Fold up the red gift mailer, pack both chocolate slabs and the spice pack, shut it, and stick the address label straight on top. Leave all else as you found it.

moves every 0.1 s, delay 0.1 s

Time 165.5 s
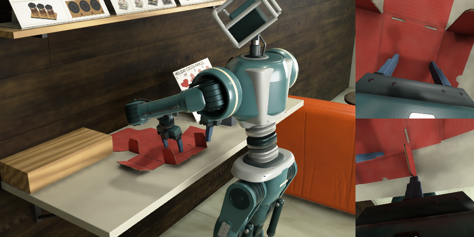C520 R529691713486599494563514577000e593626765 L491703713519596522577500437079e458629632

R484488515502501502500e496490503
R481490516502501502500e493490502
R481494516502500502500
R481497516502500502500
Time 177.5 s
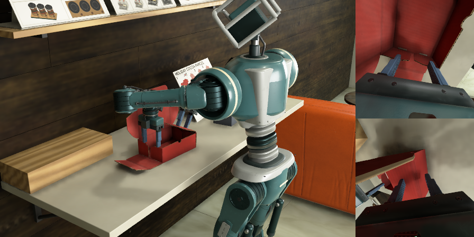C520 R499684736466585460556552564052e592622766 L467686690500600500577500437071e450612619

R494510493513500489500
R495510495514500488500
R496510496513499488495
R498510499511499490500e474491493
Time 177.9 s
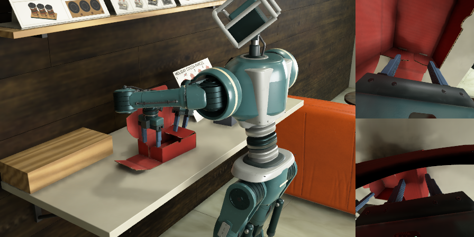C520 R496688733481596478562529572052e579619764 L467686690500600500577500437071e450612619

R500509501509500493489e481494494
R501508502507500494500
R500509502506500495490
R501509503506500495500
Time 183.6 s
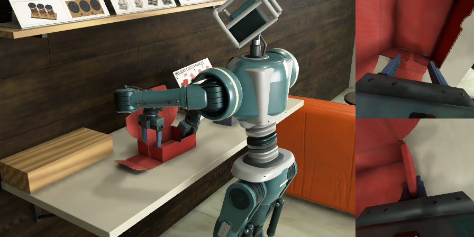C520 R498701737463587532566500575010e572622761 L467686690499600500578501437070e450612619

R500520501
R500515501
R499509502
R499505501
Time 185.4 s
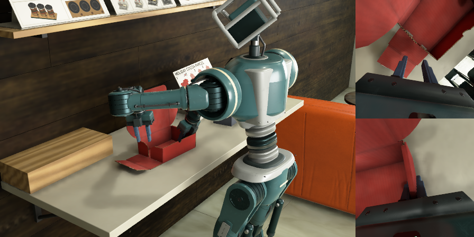C520 R498700737463587532565500576010e573622762 L460678680515599506598486485037e449610603

L486500487501469490500
L486500486501469489494
L484500485502469489500e505500472
L483503485502470489491e506498472
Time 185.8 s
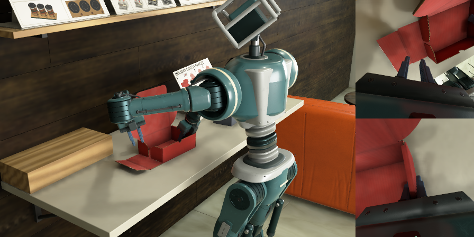C520 R498700737463587532565500576010e573622762 L454678674525595517590471531024e450612591

L480507483503472488500
L476513480505475487491
L472521478508484487500
L472528478511493488493
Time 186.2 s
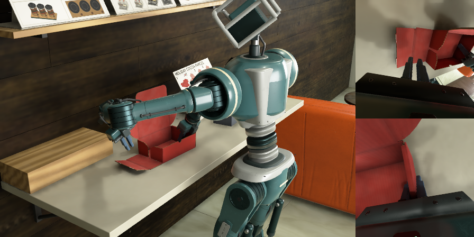C520 R498700737463587532565500576010e572622761 L445681666531589534563454563007e453613579

L478532484510498491500
L486533491507499494500
L495532499504500497500
L502529504
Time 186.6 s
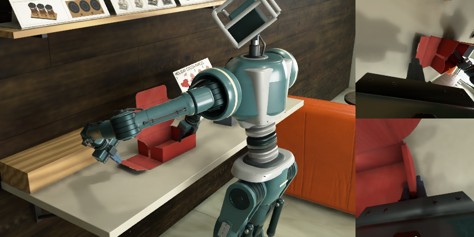C520 R498700737463587532565500576010e573622761 L436694659541578548550437559000e455621578

L509517511501500500500
L513506516501500499500
L512495515502500498500
L510489513503500497500e499496500
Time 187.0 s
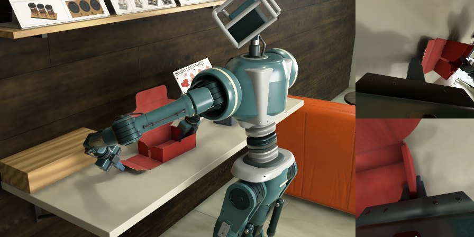C520 R498700737463587532565500576010e573622761 L439701663542576550549435558000e455626582

L512483514504500496500e498494500
L513481516505500496500
L512493516505500496500
L511505514505500496510
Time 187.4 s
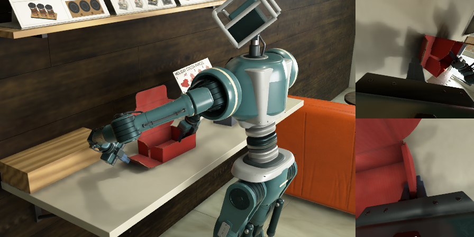C520 R498700737463587532565500576010e573622761 L444695669546570554546429554000e455624581

L511501514503500497507
L510491512501500499511
L510485512
L510484512499500500514
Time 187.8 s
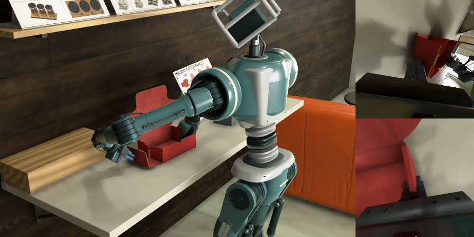C520 R498700737463587532565500576010e573622761 L448693674548566557543425550008e455626583

L511484514
L512487515499501501515
L513491516498501502500
L513494516497500502515
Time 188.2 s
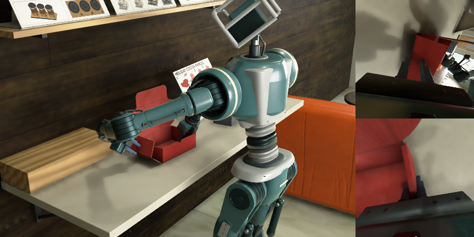C520 R498700737463587532565500576010e573622761 L453686679548567556544426551031e454623584

L513495516495500504500e494489513
L513497516492500507509e493486516
L513500516490500508500
L513502516489500508500
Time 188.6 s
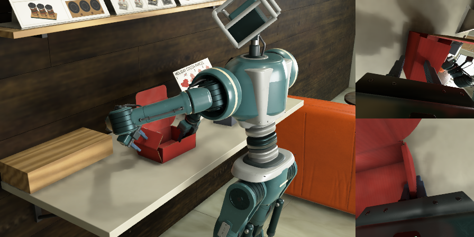C520 R498700737463587532565500576010e573622761 L459684686543575551549433557052e451619589

L512504516489500509500
L512507515489500509500
L509509511488500510500
L506510507487500510500
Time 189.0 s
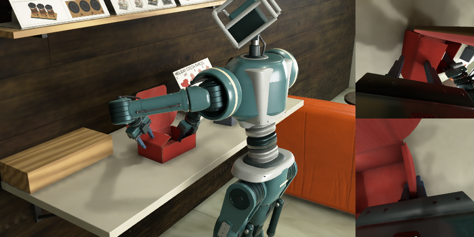C520 R498700737463587532565500576010e573622761 L464685693532587538556450566052e449615600

L504511506486500511500
L503511504487500511494e502490534
L501510502489500509500
L499509500491500507491
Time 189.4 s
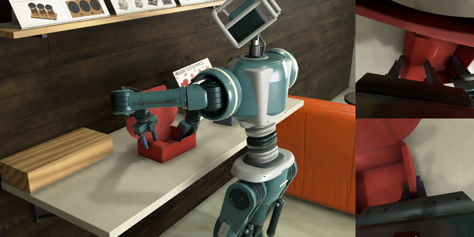C520 R498700737463587532565500576010e573622761 L466689695517597520563474574050e449610614

L499509499493500506500
L499510500494500505490
L498509498494500504500
L499508499495500503490
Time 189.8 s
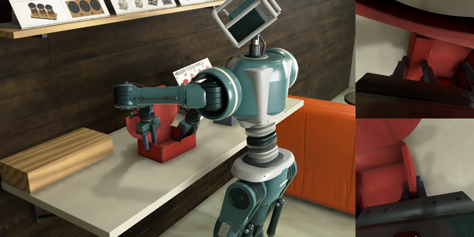C520 R498700737463587532565500576010e573622761 L465692694506600508564490576035e450609621

L498509498496500503491
L499509499498500504494
L498509499504500510500
L497509499512500515496
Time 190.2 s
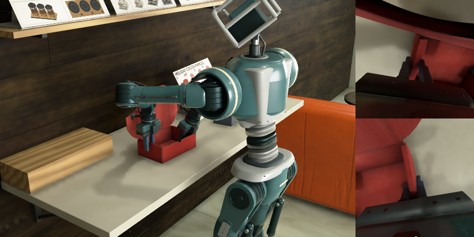C520 R498700737463587532565500576010e573622761 L464694693499600501565500576023e451608625

L497509498516500517500e497500488
L497509498515500518496e498503491
L496510498514500517500
L496512498512499514497
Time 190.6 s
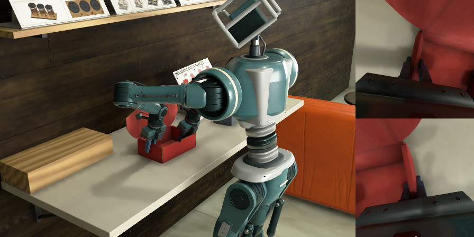C520 R498700737463587532565500576010e572622761 L463695693474594522565501576019e450608621

L497515497506499507500
L498517497501500502500
L498514497
hold
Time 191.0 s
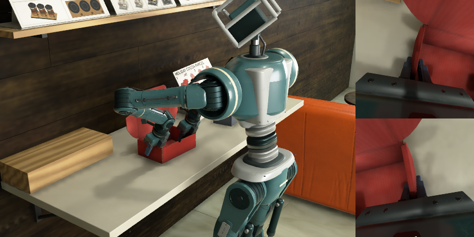C520 R498700737463587532565500576010e572622761 L463699693461586534565500576017e451613620

hold
hold
L498504498
L498502498499499500497
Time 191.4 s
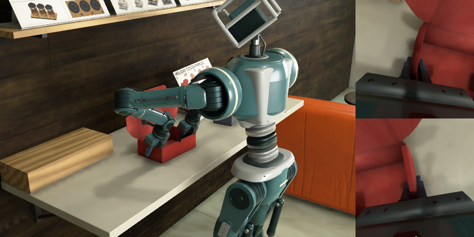C520 R498700737463587532565500576010e572622761 L463700693462586533565500576017e451613620

L498501498499500500496
L498501498500500500508
hold
hold
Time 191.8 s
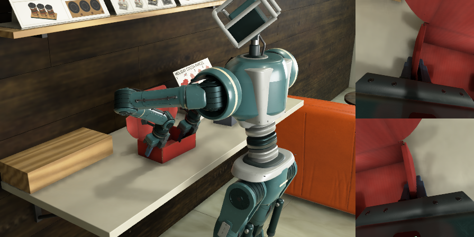C520 R498700737462587532565500576010e572622761 L463699693462587532565500576016e451613620

L497505499
L497509499
L497513499e501504503
L497517499e502507504
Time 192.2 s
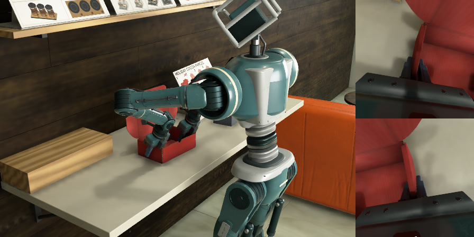C520 R498700737462587532565500576010e572622761 L463700693462586532565500576016e451614620

L498520499
L497522499
L497521499501500501508
L496519499
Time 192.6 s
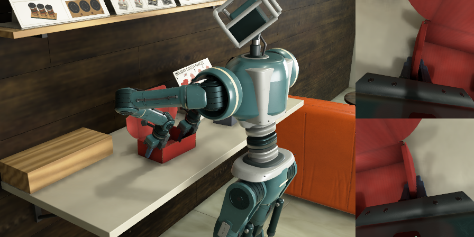C520 R498700737462587532565500576010e572622761 L463701693463587531565500576017e451613621

L496513499
L496507500
L496506500
L496506500
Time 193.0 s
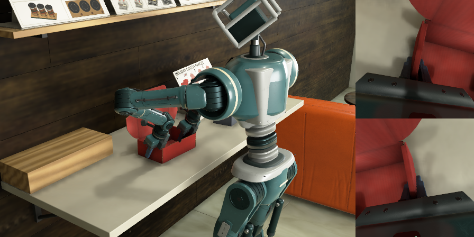C520 R498700737462587532565500576010e572622761 L463701692463588531565500576017e451613620

hold
hold
L497501500501500502504
L497497500
L497497500
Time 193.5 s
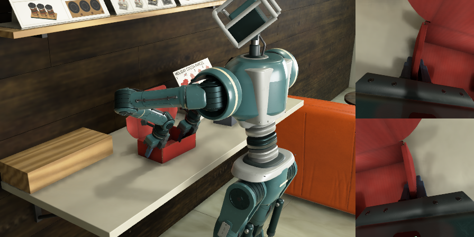C520 R498700737462587532565500576010e572622761 L463700692462587532564500576014e451613620

L499499501500501501504
hold
L500500501500500500504
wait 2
L500504501500500500509
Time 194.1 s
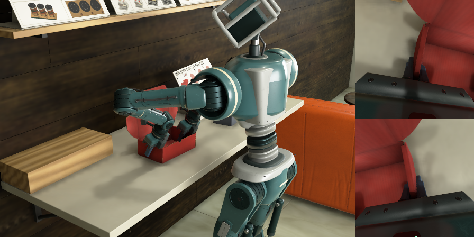C520 R498700737463587532565500576010e573622761 L463700692462587532565501576009e450613619

L500508501
L500512501
L500515501
L500517501e502508504
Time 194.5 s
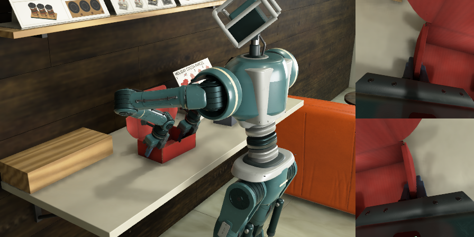C520 R498700737463587532565500576010e572622761 L463700692461586532565501576010e451614619

L500519501501500500509e502509504
L499522501
L499525501
hold
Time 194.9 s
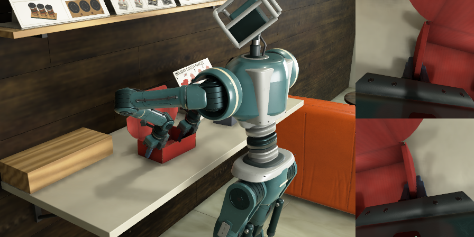C520 R498700737462587532565500576010e572622761 L463701692463587531565500576011e451614620

hold
L498519501
L498514501
L498509501
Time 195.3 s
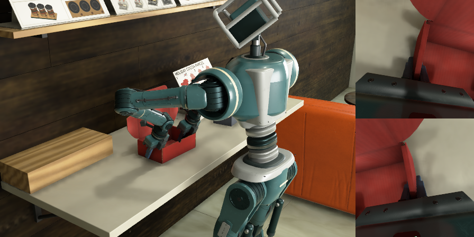C520 R498700737463587532565500576010e572622761 L463702692464588531565500576011e451614620

L498505502
L499504502
L499505502
hold
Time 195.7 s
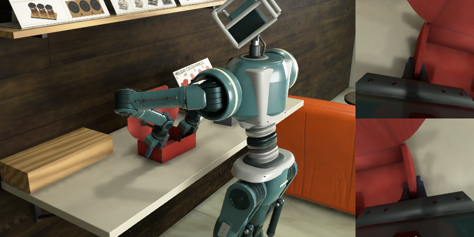C520 R498700737463587532565500576010e573622762 L463701692463587531565501576010e451614620

hold
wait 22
R500502500500500501510 L499503501501500501510
R500499500500500501520 L499499501501500501520
R500498501 L499498501
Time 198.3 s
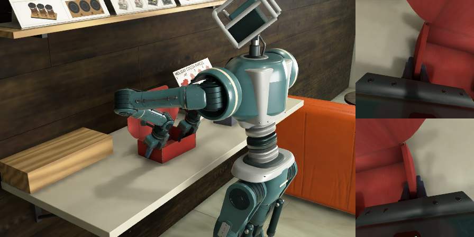C520 R498700737463587532565500576013e573622762 L463701692463587531565500576015e451614620

R502494499 L501495499
R509479492501500500500e503487504 L509480492e497487495
R517463486e506479507 L516464486e496477489
R522456486500500499500e511476508 L519457482e495475488
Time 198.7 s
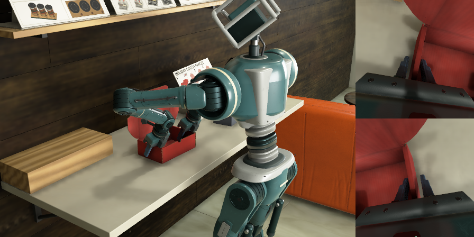C520 R500696736462587532565500576030e574619763 L464697691462587532565500576030e450611618

R524458491498500497524e515477508 L516457479498500499503
R525470511494501492500e527477510 L502463474494500494500
R526482531489502487533e539478511 L488468468490500489504
R527489540488502486500e543483509 L480471464488499486500
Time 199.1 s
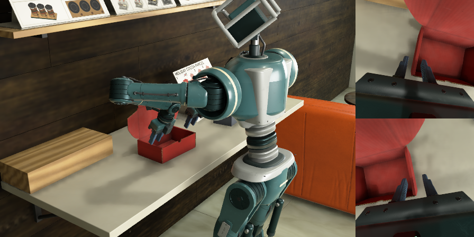C520 R510678734467590529566500575044e582609766 L469678682465589529565501576033e449599609

R527492542490502489520e540489505 L478472464488500485504
R528495543493502492500e539493503 L477472464488500485500
R529498543496502495500 L479474466488500486500
R530500544 L487483478492500491500
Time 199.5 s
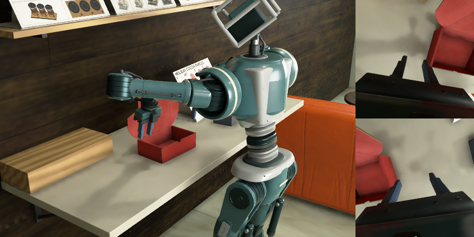C520 R522674752483597515568501574073e600603769 L460666666485598513565500576040e451590589

R530500544500502499500 L495494493497500496500
R531502543
R531502543500502500500e532498493
R531501543500502500500 L500500500
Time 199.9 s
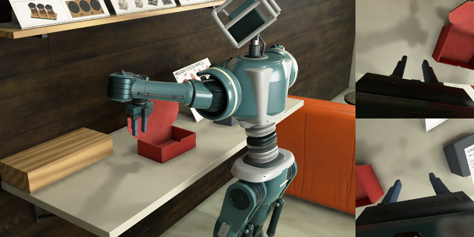C520 R536674771485598514570500572073e617604767 L457661660493600506565500576040e452590584

R530501543501502500500
R530501542
R530501543500502500500
R530501543
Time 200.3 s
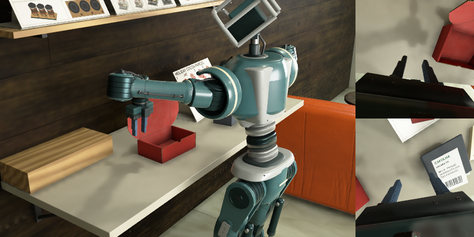C520 R550674790485598515571500570073e628603764 L457661660493600505565500576040e452589585

R530501542500501500500
R531501543501502499500
R530501543
R530501543500502500500
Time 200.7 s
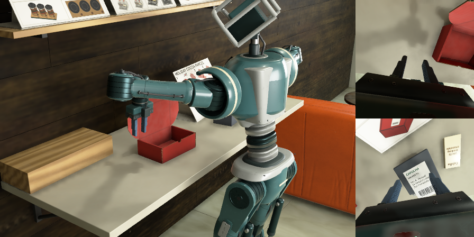C520 R563675809486598515573500568073e633604762 L457661660493600506565500576040e452589585

R530501543
R530502543500502500500
R529505541e486500507
R521520530
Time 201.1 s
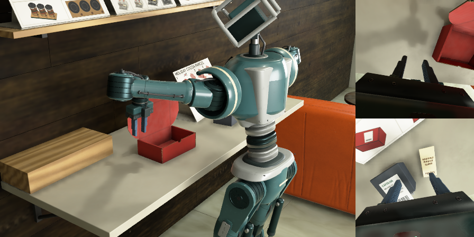C520 R577675828486598515575501566073e630605763 L457661660493600506565500576040e452589585

R513532520501501500500
R506525508
hold
hold
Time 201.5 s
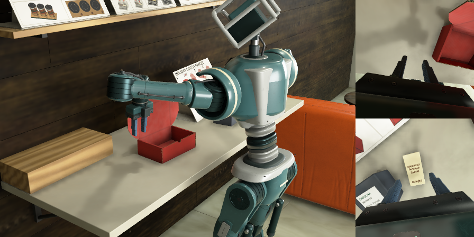C520 R584685837486598515576501565073e624608765 L457661661493600506565500576040e452590584

R500500500
hold
R500504500
R500520499
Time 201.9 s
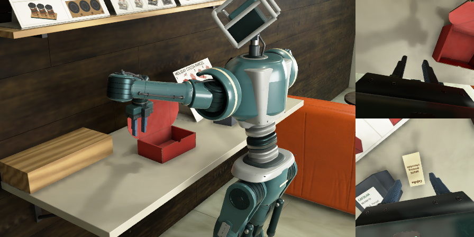C520 R584685837486598515576500565073e624608765 L457661660493600506565500576040e452590584

R501536499500500500495
R502538500
R501530500
R500517500
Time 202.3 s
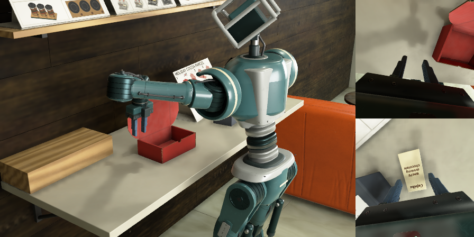C520 R584697837486598515576500565068e620614766 L457661660493600505565500576040e452590584

hold
hold
R500500500500500500492
R500500500
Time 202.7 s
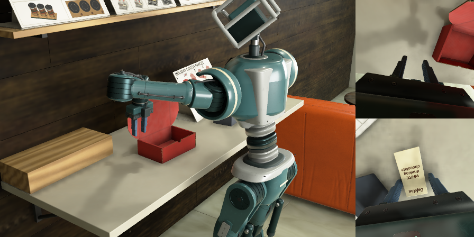C520 R585702837486598516576500565068e618616766 L457661660493600506565500576040e452590584

R500500500500500500492
hold
R500500500500500500492
hold
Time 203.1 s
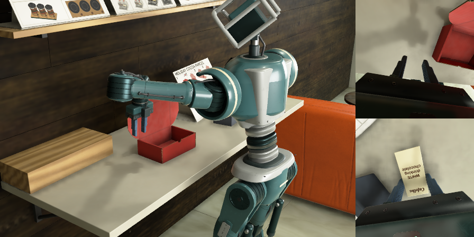C520 R585702837486598516576500565055e618616766 L457661660493600506565500576040e452590584

hold
hold
R500477500
R500453500
R499443497e522472496
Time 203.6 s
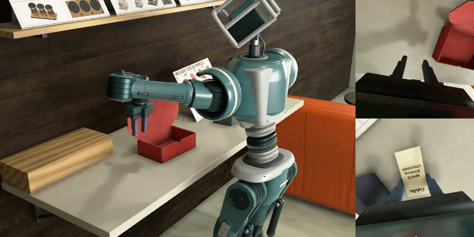C520 R584698837486598515576500566054e619614766 L457661661493600505565500576040e452590584

R495449491500500500500
R487463478
R479479464500499500500
R475490456500498500500
